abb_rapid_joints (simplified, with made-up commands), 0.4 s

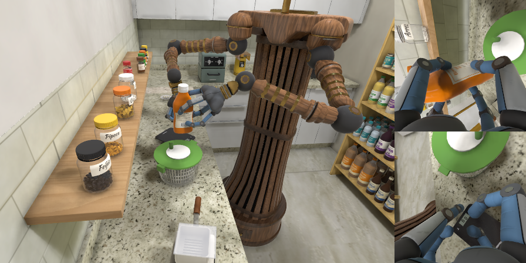R joints 84 83 -107 128 82 -52 144, 552 -289 1097, 25 44 -86, -13 -87 -48, 15, tips 0 0 179, 34 0 132, 0 34 133, -34 0 132. L joints 36 71 -81 115 -135 53 -101, 754 -106 1299, 58 -64 -51, -76 -20 -61, 73, tips 0 47 178, 42 1 178, -3 -45 178, -42 0 178. Torso joints 506. Camera 1444 463 1738, -70 -51 -51, -60 80 3
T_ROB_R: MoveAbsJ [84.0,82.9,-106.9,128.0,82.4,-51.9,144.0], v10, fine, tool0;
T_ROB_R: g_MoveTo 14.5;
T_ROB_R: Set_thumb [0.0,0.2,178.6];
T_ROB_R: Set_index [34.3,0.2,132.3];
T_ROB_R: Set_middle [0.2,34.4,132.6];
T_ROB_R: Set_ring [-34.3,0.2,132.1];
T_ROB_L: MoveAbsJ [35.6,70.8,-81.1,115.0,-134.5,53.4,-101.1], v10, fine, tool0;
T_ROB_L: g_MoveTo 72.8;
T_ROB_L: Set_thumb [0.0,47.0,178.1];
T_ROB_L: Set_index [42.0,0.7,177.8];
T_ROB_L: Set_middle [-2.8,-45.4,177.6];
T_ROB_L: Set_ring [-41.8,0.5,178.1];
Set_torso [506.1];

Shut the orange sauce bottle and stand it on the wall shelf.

T_ROB_R: MoveAbsJ [84.0,83.0,-106.8,128.0,82.6,-52.1,144.0], v10, fine, tool0;
T_ROB_R: g_MoveTo 14.4;
T_ROB_R: Set_thumb [0.0,0.2,178.2];
T_ROB_R: Set_index [34.4,0.2,132.2];
T_ROB_R: Set_middle [0.2,34.5,132.5];
T_ROB_R: Set_ring [-34.2,0.1,132.0];
T_ROB_L: MoveAbsJ [27.2,74.4,-76.6,116.4,-134.7,59.4,-95.2], v300, fine, tool0;
T_ROB_L: g_MoveTo 58.3;
T_ROB_L: Set_thumb [-1.0,28.0,171.1];
T_ROB_L: Set_index [15.2,-3.8,166.0];
T_ROB_L: Set_middle [5.2,-19.4,167.6];
T_ROB_L: Set_ring [-14.2,2.7,166.0];
